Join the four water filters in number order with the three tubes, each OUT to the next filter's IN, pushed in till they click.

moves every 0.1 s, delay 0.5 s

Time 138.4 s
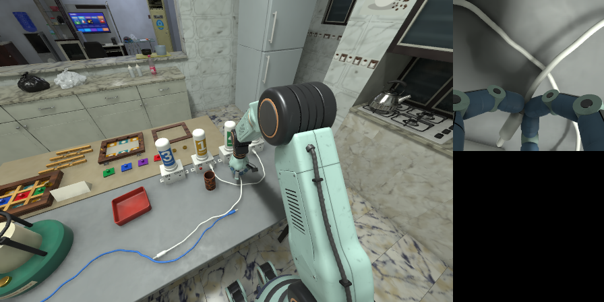C543 R513657377500600499408500460001t500487632i503503632m493506631e529538315

hold
hold
hold
hold
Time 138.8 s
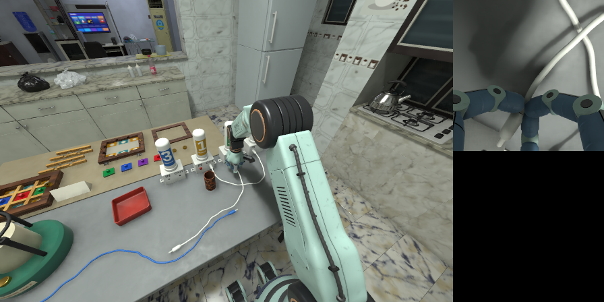C543 R510660386500600500415500448001t500487632i503503632m493506631e527544320

hold
R499503505500501500500
R497504511500502500500
R497503511
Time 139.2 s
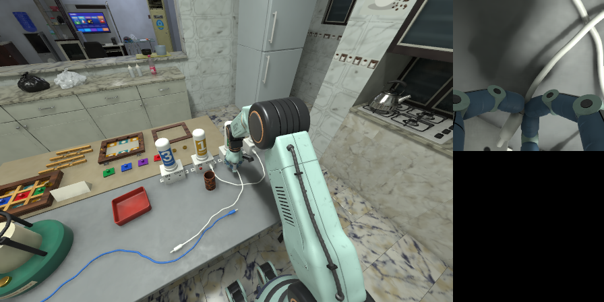C543 R510660387500600500415500448001t500487632i503503632m493506631e527545321

R497501508
R497500505
R497500504
R498500505
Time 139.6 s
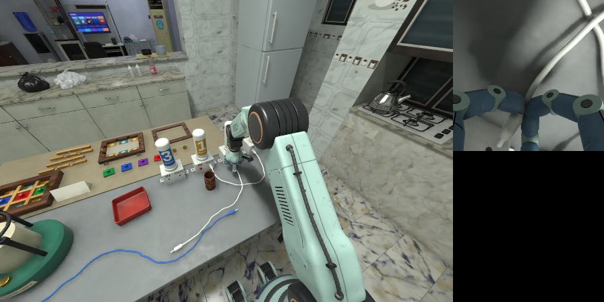C543 R509661389500600500414500449001t500487632i503503632m493506631e526547322

R498500505500499500500
R497499503500494500500
R497498501500489500500
R496497500501486500500
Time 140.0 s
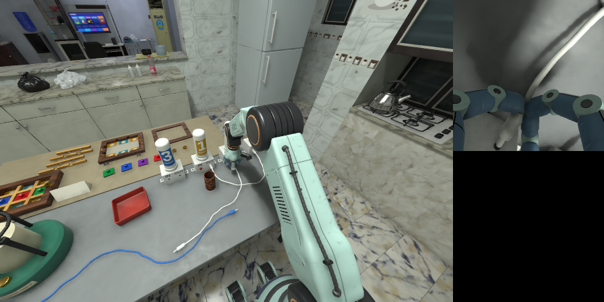C543 R508661392500600500414500449001t500487632i503503632m493506631e526549324

R496497501501486500500
R496498504500490500500
R495499507
R495499508
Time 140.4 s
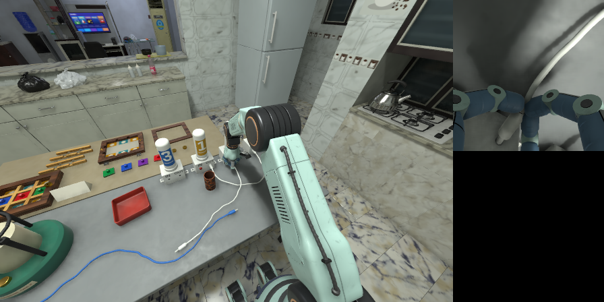C543 R507661393500600500418500442001t500487632i503503632m493506631e525551325

R495500508
R495499510
R494499511
R493500511
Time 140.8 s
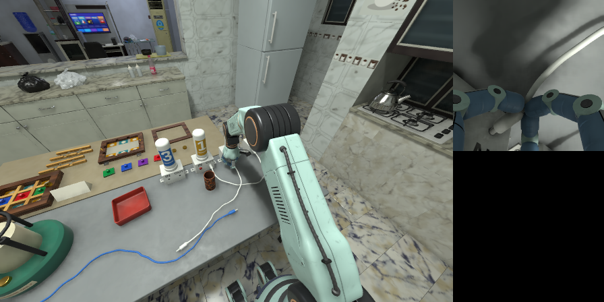C543 R506660394500600500427500432001t500487632i503503632m493505632e525550324

R492500512m524484471
R491500513
R491500514
hold
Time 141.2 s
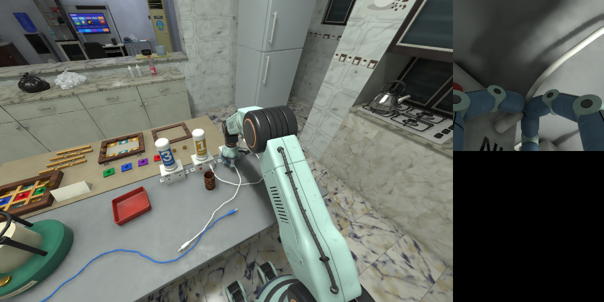C543 R505660397500600500427500432001t500487632i503503632m493506632e524553326

R492500512i471482465
R494500506
R497500500
R498500497
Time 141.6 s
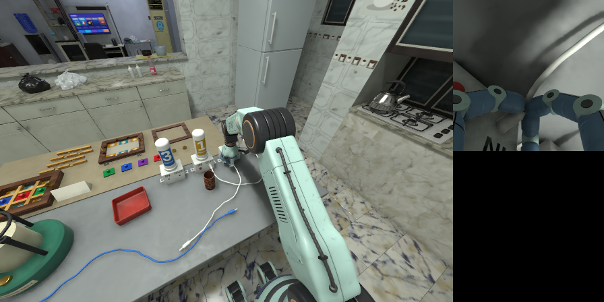C542 R504660398501600499427500432001t500487632i503503632m494506632e524554328

R499500495
R500500496
Rm525484470
hold
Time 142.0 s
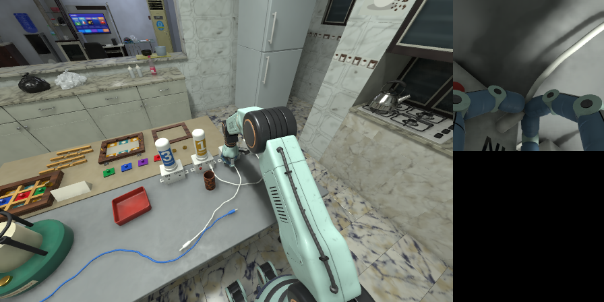C543 R505660397500600500427500432001t500487632i503503632m493506632e524553326

hold
R500500500500500500500
hold
hold
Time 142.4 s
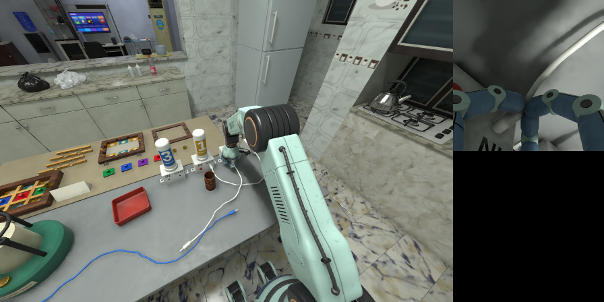C543 R505660395500600501427500432001t500487632i503503632m493505632e525551325

Rt500523480
R500500500
hold
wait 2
R500500498500503500500t500523481i472483466m524485471
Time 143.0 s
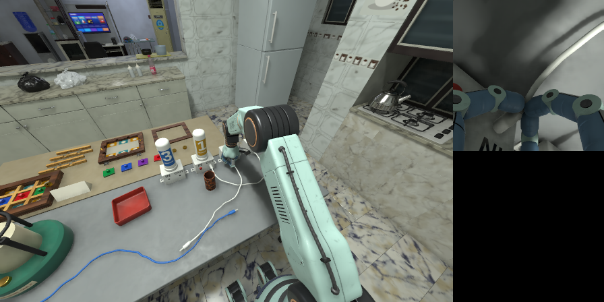C543 R505660396500600500427500432001t500487632i503503632m493505632e525552325

R500500496500506500500t500514488i482489480m515490482
R500501496500508500500t500498496i504501495m497500495
R500501497500508500500t500487501i519510500m484507500
R501500497500508500500t500486502i523512501m484508502
R501499498500508500500t500488503i521511503
R500499499500507500500t500496500i509504501
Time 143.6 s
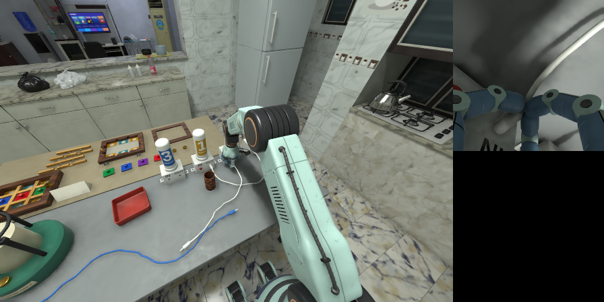C543 R505660395500600501424500435001t500487633i503503633m493505632e525551325

R500498499500506500500t500500499i501500500
R502490495
R505482490t500501500
R510477483500499500500
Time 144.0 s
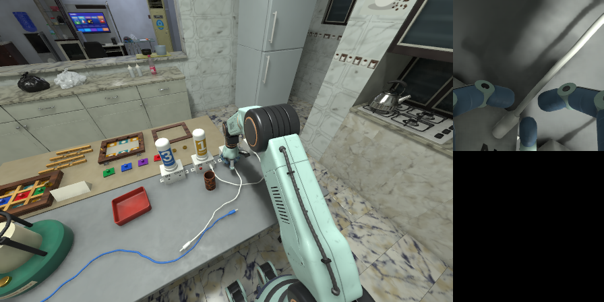C543 R505660394500600501416500445036t500473633i522513632m479512632e525551325

R515476474499497500500
R521479463499494500500
R524486454500492500500
R518493448500491499500
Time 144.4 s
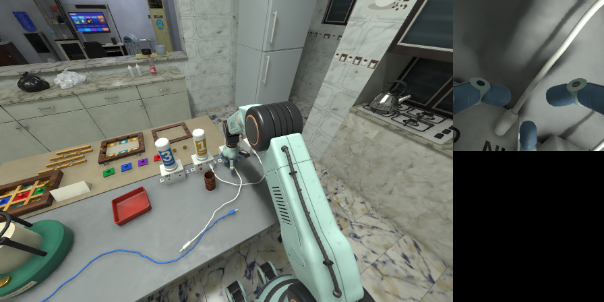C543 R506657393500600501414500450039t500472633i524513632m477513633e525549323

R506498445499490499500
R487502447499489500500
R472505451499489500500
R464506454499489499500
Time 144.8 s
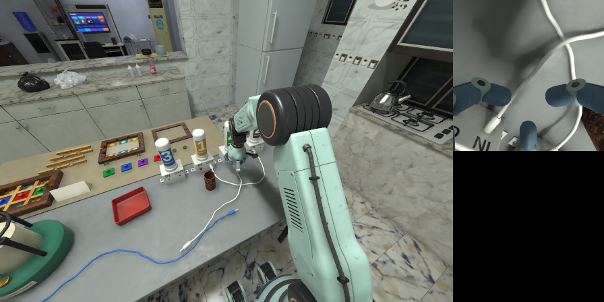C543 R513648379500600501417500444038t500473633i523513632m477513633e529536313

R462505457499490500500
R460505456499490500500
R460506457499489500500
R460506458499489501500
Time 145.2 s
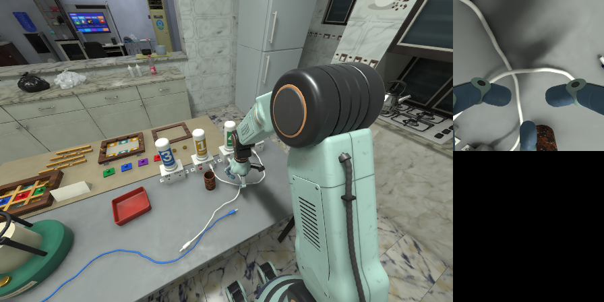C543 R513648356500600501427501432038t500473633i523513632m477513633e531525299

R460506457499489501500
R461505457500490501500
R460505457500490501500
R461506457499490500500
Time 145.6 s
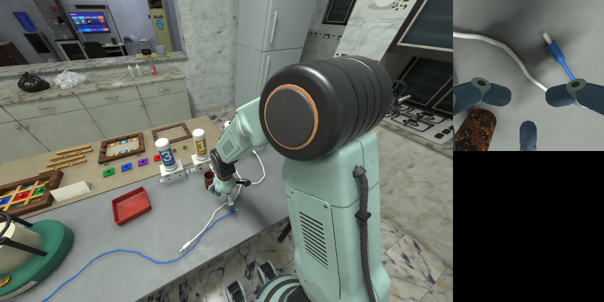C543 R494651334501600501440501420038t500473633i523513632m477513633e524521290

R463506461499492500500
R468505467499493501500
R474504472499494501500
R481503480499496501500
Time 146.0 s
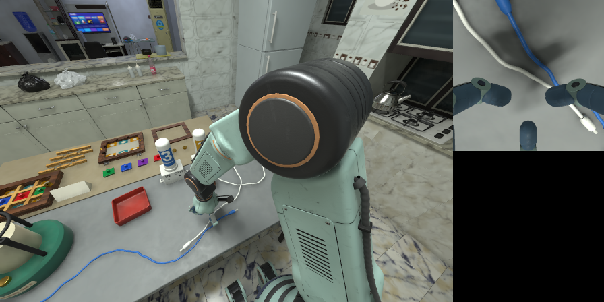C543 R479653318500600501452501412038t500473633i523513632m477513633e519521286

R487502486
R494501493500499500500
hold
R500500500
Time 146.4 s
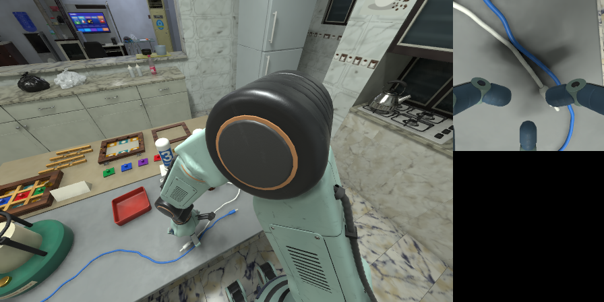C543 R463655300500600501464501407038t500473633i523513632m477513633e509523281

hold
R500502500m501500500
R503509501499499500500t500503499i497498499m504498499
R505517503t500500499i500500501m501500500
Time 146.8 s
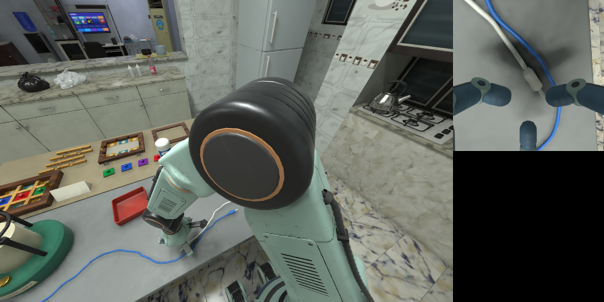C543 R459656296500600501466501406038t500473633i523513632m477513633e507524280

R504521503500499500500t500502499i497499499m503499499
R503521501500498500500t500500501i500500501m499500501
R502516500
R501510501
R498505503501502500500
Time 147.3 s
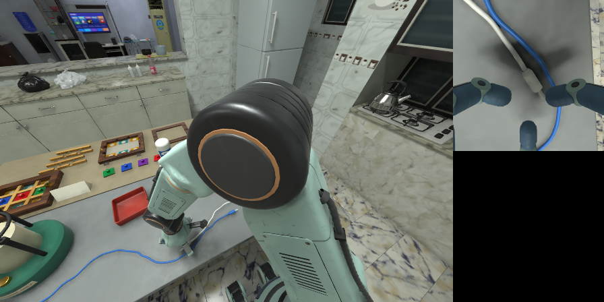C543 R460658297500600500467500406035t500474632i522513632m478512632e505525282

R495502506501504500500
R493500509500505500500
R492499511500507501500
R491500511500507501500
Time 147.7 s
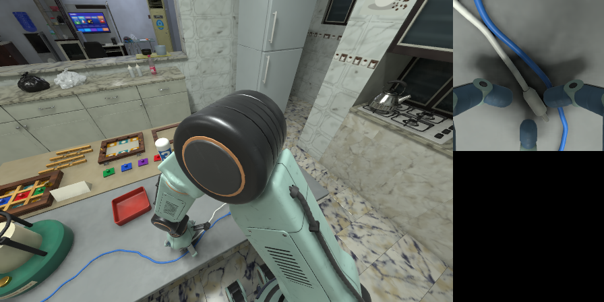C543 R461666297500600500469500405034t500474633i522513633m478512633e502529284

R491500511500507500500
R491500511500507500500
R491500511500507500500
R493500509500506500500
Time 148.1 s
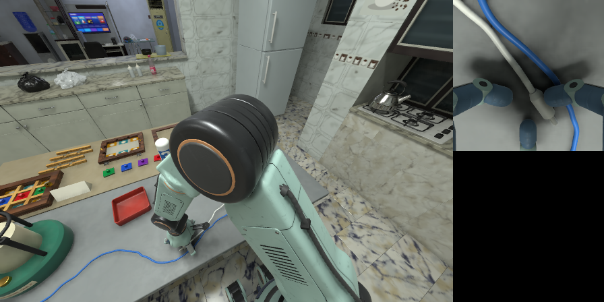C543 R459667300500600500463500407035t500474633i522513633m478512633e500530286

R494500507500504500500
R498496504500502500500
R503491502
R506488501
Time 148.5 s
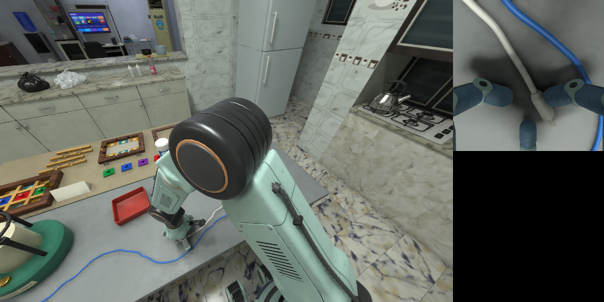C543 R455667304500600500454500411035t500474633i522513633m478512633e499532287

R506489500
R503493500
hold
hold
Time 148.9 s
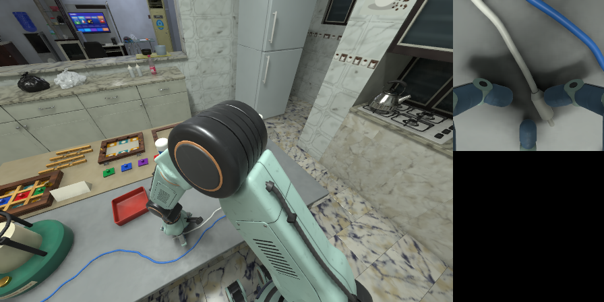C543 R453666308500600500448500414035t500474633i522513633m478512633e499532288

hold
R503503498500502500500t500501500i499500500m501500500
R504506496500503500500
R503510497500504500500
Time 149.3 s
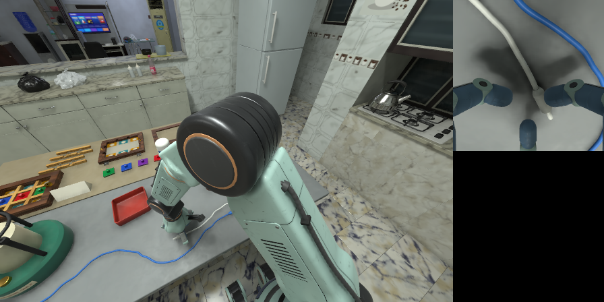C543 R455662308500600500449500414035t500474633i522513633m478512633e501530287

R501513499501505500500
R501512500500504500500
R500508500500503500500t500505500i496497500m505497500
R500505500
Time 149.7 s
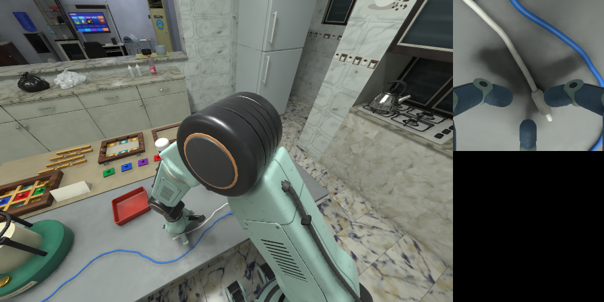C543 R456663307500600500447500415034t500475633i522513633m478512633e501530287

R500504500i495497500m505497500
R500503500t500504500i495497500m505497500
R500503500t500503500i496498500m504498500
Rt500503500i496498500m504498500
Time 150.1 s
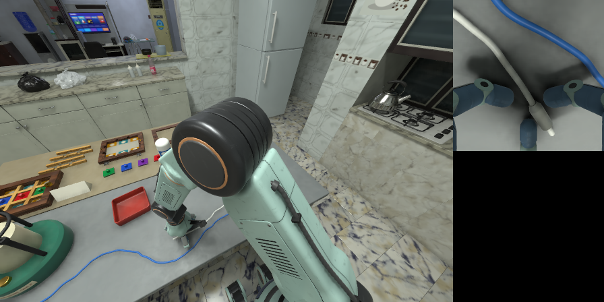C543 R456668307500600500442500419033t500475633i521512633m479512633e499532288

R500503500t500504500i500501500m500501500
Rt500504500i501501500m499501500
Rt500504500
R500503500t500504501
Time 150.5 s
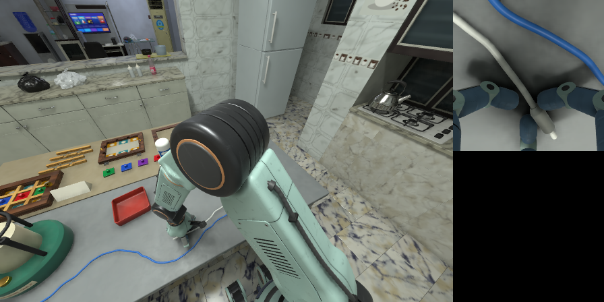C543 R456669307500600500441500419020t500481633i515509632m485508632e498533289

hold
Rt500503501
Rt500503501
Rt500504501
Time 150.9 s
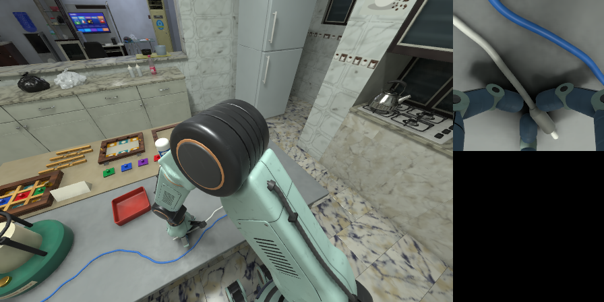C543 R456669307500600500441500419016t500486632i515509632m486508632e498533289

hold
Rt500504501
Rt500504501
Rt500504501
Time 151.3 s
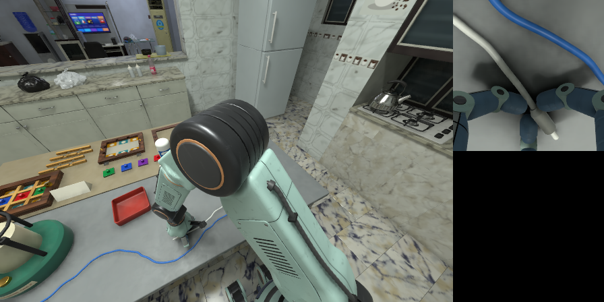C543 R456669307500600500441500419013t500490632i515509632m486509632e498533289

Rt500504501
Rt500501499i498498499m502498499
R500501500t500507494i489492493m511493493
R500497500t500514487i479486483m521488483
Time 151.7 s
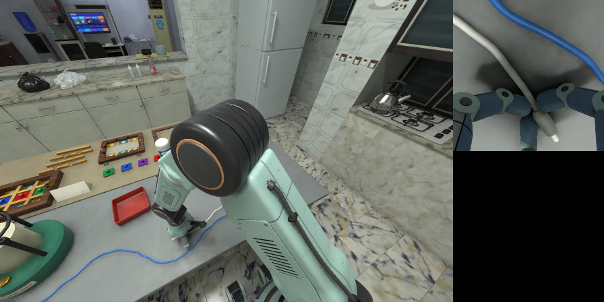C543 R456669307500600500441500419010t500495632i515509632m486509632e498533289

R499491504500505500500t500520481i474483474m525486476
R499486508500511500500t500516486i478485480m519489483
R499485515500517500500t500513490i483487486m515492487
R498485521500523500500t500512492i484488488m513492489
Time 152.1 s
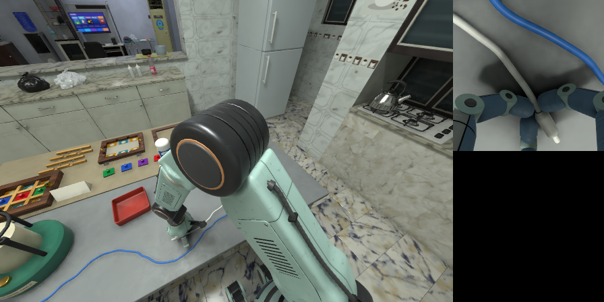C543 R456669307500600500441500419008t500497632i515510632m487508631e498533289

R497487527500527500500t500512491m514492488
R498491530500529500500i483487487
R498493532500532500500t500513490i483487486
R497495533500533500500
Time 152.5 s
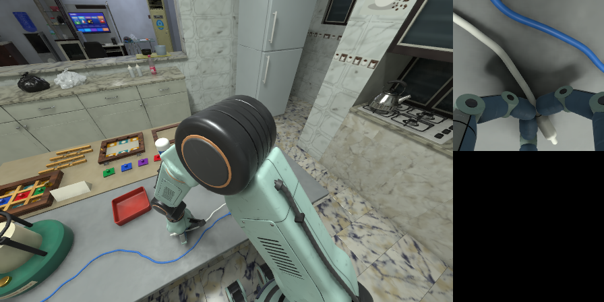C543 R456664310500600500430500429001t500499630i512510630m491505630e501531289

R497496532501532500500t500514489i481486485m516491486
R496497532501533500500
R495499533500533500500i481486484
R493501533500531500500t500516486i479485481m518489482
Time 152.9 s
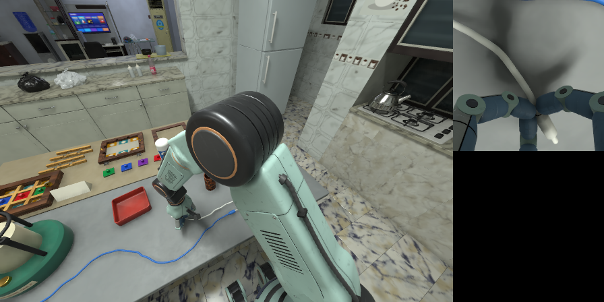C543 R455659323500600500406500467001t500499631i512510631m491505630e503532292

R491503531501530500500m519489482
R491504530501528500500
R491505525500523500500i478484481
R492505521500517500500
